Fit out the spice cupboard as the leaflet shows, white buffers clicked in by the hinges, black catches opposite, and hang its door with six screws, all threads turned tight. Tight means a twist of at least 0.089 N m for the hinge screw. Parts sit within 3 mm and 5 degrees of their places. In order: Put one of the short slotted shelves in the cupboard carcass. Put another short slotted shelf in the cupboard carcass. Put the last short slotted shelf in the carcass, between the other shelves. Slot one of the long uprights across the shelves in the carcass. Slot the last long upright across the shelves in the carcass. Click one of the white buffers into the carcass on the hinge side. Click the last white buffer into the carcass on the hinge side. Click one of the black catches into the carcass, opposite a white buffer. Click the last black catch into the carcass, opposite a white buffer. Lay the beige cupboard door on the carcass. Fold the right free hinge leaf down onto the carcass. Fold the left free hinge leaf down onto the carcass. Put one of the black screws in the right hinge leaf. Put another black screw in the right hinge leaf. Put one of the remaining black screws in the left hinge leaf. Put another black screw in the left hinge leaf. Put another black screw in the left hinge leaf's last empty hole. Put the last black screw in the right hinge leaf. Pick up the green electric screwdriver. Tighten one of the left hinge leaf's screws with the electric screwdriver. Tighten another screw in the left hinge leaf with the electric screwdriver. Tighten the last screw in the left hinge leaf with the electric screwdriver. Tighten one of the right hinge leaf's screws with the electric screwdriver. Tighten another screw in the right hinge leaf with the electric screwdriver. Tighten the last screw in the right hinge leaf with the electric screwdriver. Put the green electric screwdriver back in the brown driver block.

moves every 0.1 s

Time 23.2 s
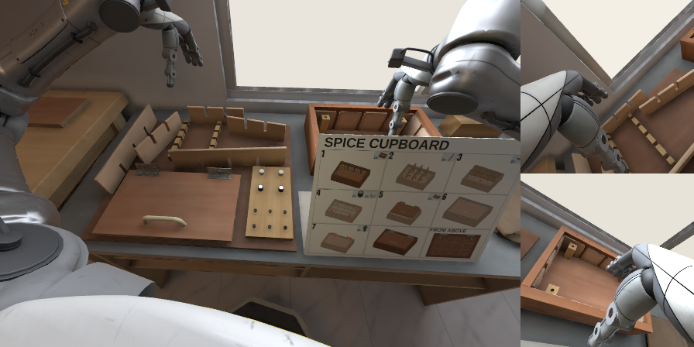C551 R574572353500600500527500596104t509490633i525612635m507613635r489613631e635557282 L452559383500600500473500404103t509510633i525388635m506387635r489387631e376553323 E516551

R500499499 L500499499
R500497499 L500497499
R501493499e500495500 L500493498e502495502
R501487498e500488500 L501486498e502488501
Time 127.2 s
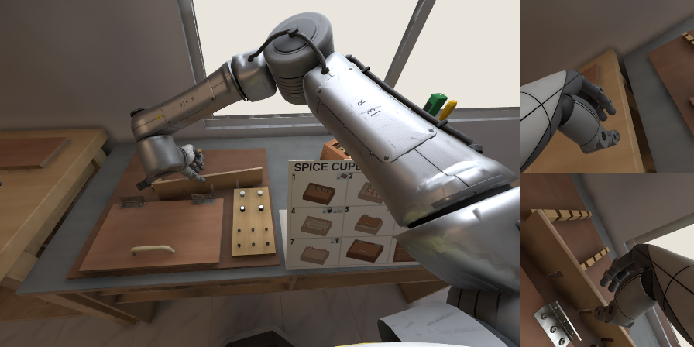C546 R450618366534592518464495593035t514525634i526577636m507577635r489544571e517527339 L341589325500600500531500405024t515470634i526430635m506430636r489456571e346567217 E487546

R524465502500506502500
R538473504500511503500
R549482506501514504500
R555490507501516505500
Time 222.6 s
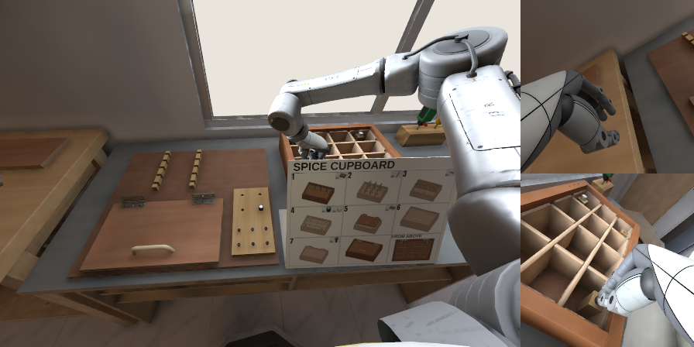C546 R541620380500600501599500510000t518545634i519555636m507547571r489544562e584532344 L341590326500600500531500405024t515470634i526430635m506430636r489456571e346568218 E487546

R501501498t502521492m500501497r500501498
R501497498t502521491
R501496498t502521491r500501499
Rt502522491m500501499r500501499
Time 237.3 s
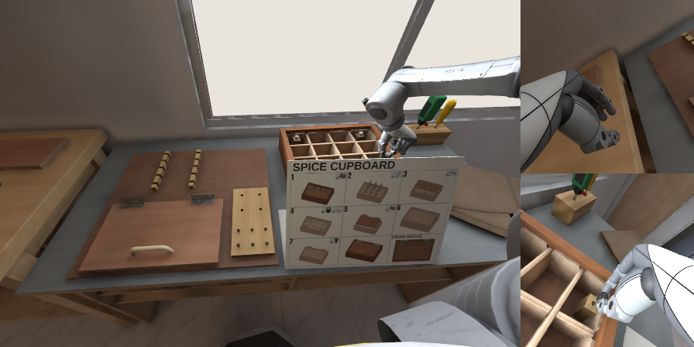C546 R608616386500600500599500510003t516537634i517564635m507548568r489546560e622525317 L341589325500600500531500405024t515470634i526430635m506430636r489456571e345568217 E487546

R500510499
R500509499
hold
hold
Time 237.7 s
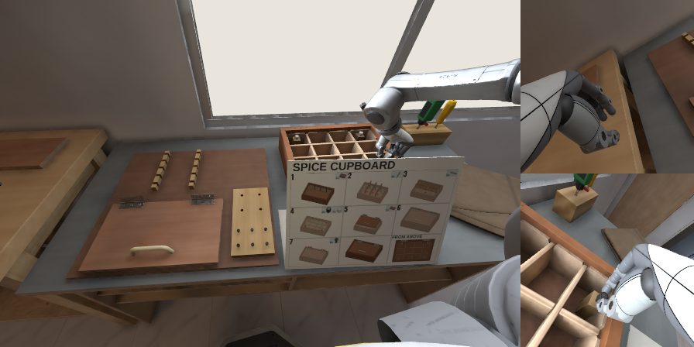C546 R608619386500600500599500510003t516537634i517564635m507548568r489546560e622526318 L341589325500600500531500405024t515470634i526430635m506430636r489456571e345568217 E487546

hold
R501499499
hold
hold
R501499499
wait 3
R501500498
hold
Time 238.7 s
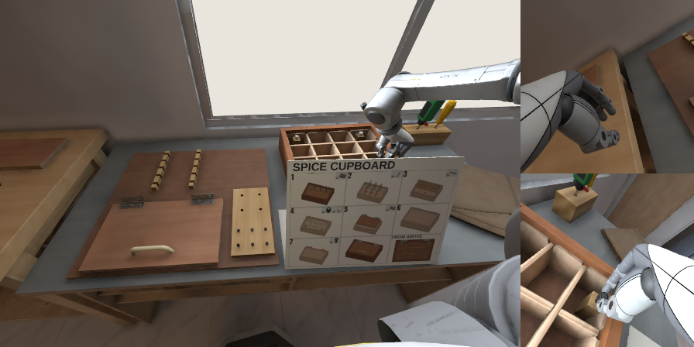C546 R609619386500600500599500510003t516537634i517564635m507548568r489546560e622526318 L341589325500600500531500405024t515470634i526430635m506430636r489456571e345568217 E487546

R501502499
R500503499
R500504499
R500503499
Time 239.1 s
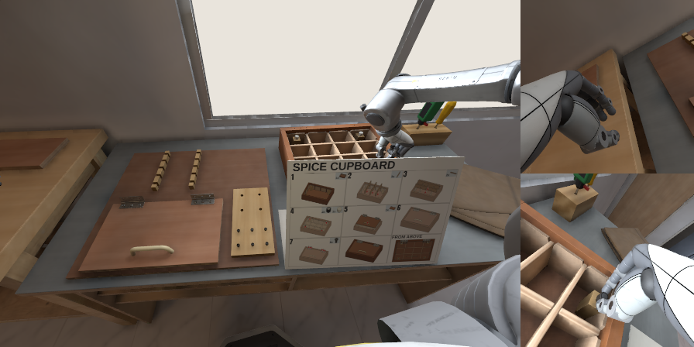C546 R609620385500600500599500510003t516537634i517564635m507548568r489546560e622527318 L341589325500600500531500405024t515470634i526430635m506430636r489456571e345568217 E487546

hold
R501500499
hold
hold
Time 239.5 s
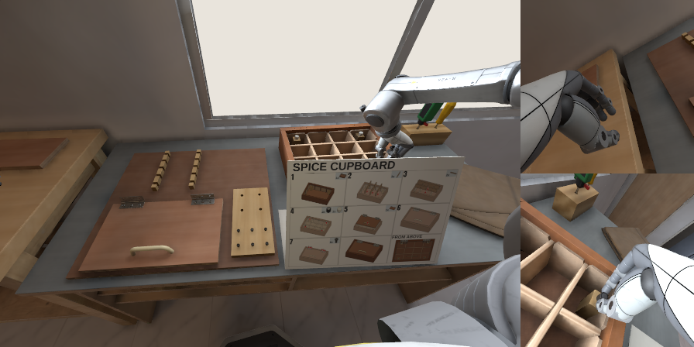C546 R609621386500600500599500510003t516537634i517564635m507548568r489546560e622527318 L341589325500600500531500405024t515470634i526430635m506430636r489456571e345568217 E487546

Rt501505499i501495499
Rt500501500i500500501
Rt500499500i500501500
hold
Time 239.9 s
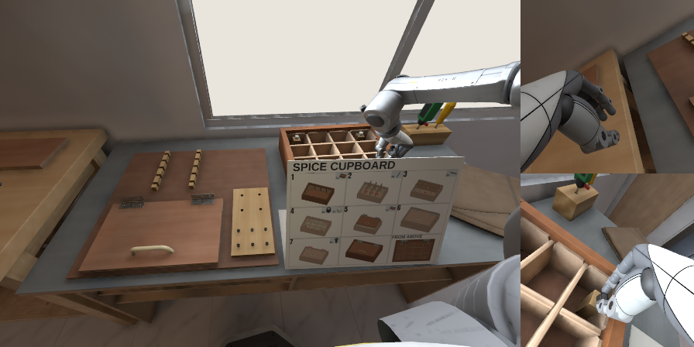C546 R609621386500600500599500510005t516536634i517565636m507548568r489546560e622527318 L341589325500600500531500405024t515470634i526430635m506430636r489456571e345568217 E487546

Rt500499500i500501499
hold
Rt500498500i500502500
hold
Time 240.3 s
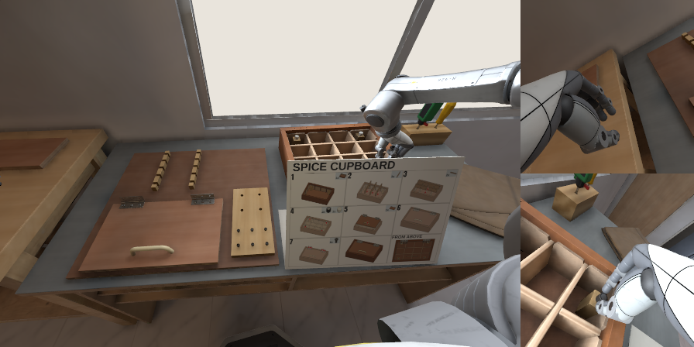C546 R609621386500600500599500510007t516534634i517566635m507548568r489546560e622527318 L341589325500600500531500405024t515470634i526430635m506430636r489456571e345568217 E487546

hold
Rm500500502r500499503
R500497499i499501500m500499505r500499506
R500491499r500499506
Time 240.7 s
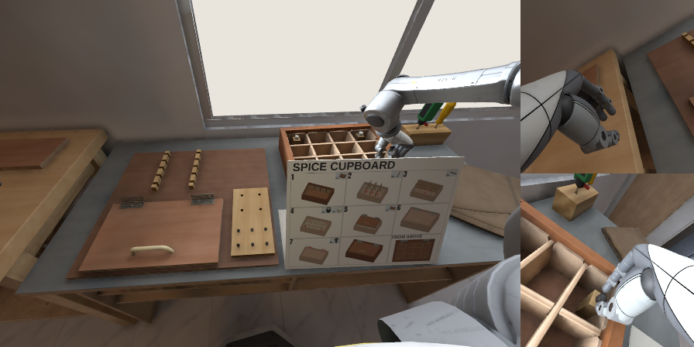C546 R609621385500600500599500510009t516533634i517568635m507548570r489545563e622527318 L341589325500600500531500405024t515470634i526430635m506430636r489456571e345568217 E487546

R500490499m499499507r500499506
R500493498r500499505
Rm499500505r500499504e497496502
hold
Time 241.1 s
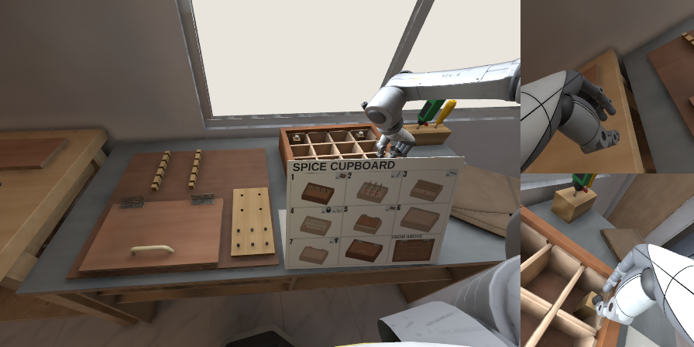C546 R609618385500600500599500510008t516533634i516569635m507547577r489544570e622526317 L341589325500600500531500405024t515470634i526430635m506430636r489456571e345568217 E487546

Rm500500502
Rm500500502
Rt500503500i500496500
Rt501505500i501495500
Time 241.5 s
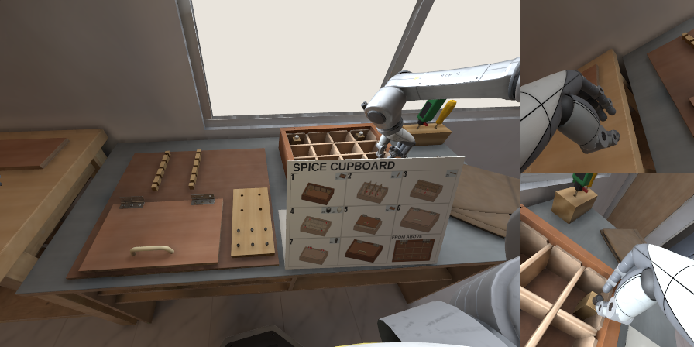C546 R609618385500600500599500510006t516534634i517567636m507546580r489544571e622525318 L341590325500600500531500405024t515470634i526430635m506430636r489456571e345568217 E487546

R501500500i501495500m500501501
Rt501504500i501495500
Rt500504500i500495500
R500499499i500495500
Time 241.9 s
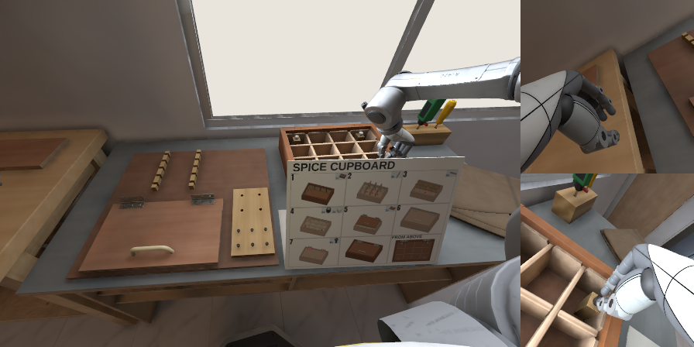C546 R609618386500600500599500510000t517540634i517561636m507547580r489544571e622525318 L341590325500600500531500405024t515470634i526430635m506430636r489456571e345568217 E487546

Rt501504500i501495500
Rt501504500i501495500
R500501499t501504500
R500504499t500501500
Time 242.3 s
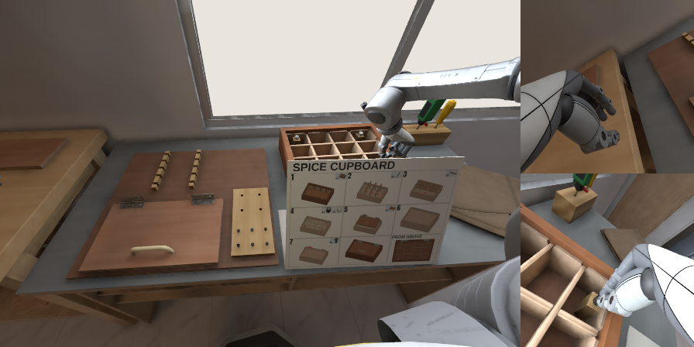C546 R608619386500600500599500510000t517543635i518557636m507547581r489544571e622526318 L341590325500600500531500405024t515470634i526430635m506430636r489456571e345568217 E487546

R501507499t501506498i501492497m500500499r500500499
R501509499t501507498i501491497m500500496r500500497
R501511499t501514495i502486494
R501515499t502521492i504479491m500500497r500500497
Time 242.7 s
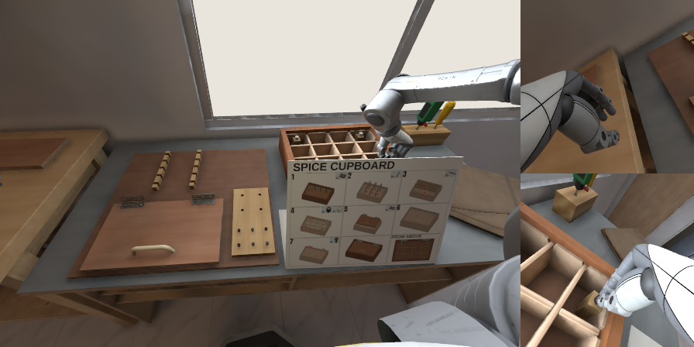C546 R609620387500600501599500510000t517544634i518556636m507547577r489544568e622527319 L341590326500600500531500405024t515470634i526430635m506430636r489456571e346568218 E487546

R501516499t502521491i504477490m500500497r500500497
Rt502521491m500500497r500500497
R502514499t502520492m500500497r500500497
R502509499t502520492m500500497r500501497
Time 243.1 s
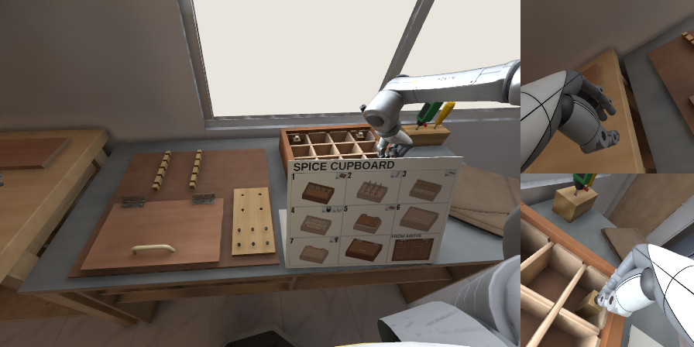C546 R609620387500600501600500510000t518545634i519555636m507547573r489544565e622527320 L341590326500600500531500405024t515470634i526430635m506430636r489456571e346568219 E487546

R502504499t502520492m500500497r500501497
R502499499t502520492m500500497r500501497
R501497499t502520492m500500497r500501498
Rt502521491m500501497
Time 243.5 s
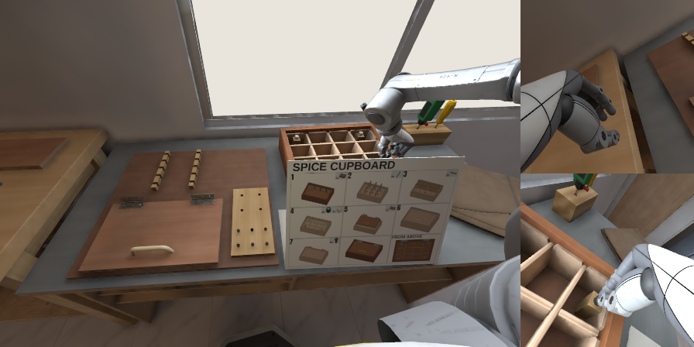C546 R608619386500600500599500510000t517544634i519554635m507548570r489545561e622526318 L341589325500600500531500405024t515470634i526430635m506430636r489456571e345568217 E487546

Rt502522492r500502499
Rt502520492i503480491
Rt502520492
Rt502517494i503483493r500499500
Rt502521492i503480491m500500501
Rt502520492i504480491
Rt502519492i503482492
